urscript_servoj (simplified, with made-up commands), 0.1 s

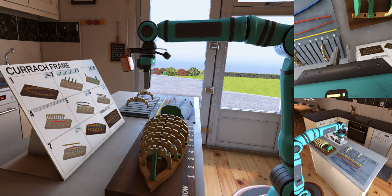R joints 2 5 88 1 88 0, 706 -26 159, 0 1 -100, 5 100 1, 21. Camera 573 828 309, 15 -96 -23, -99 -16 3
servoj([0.0434, 0.0817, 1.5309, 0.0093, 1.5279, 0.0057])
rq_move(206)

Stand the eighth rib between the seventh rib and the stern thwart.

servoj([0.1208, 0.1423, 1.4730, 0.0027, 1.5228, -0.0721])
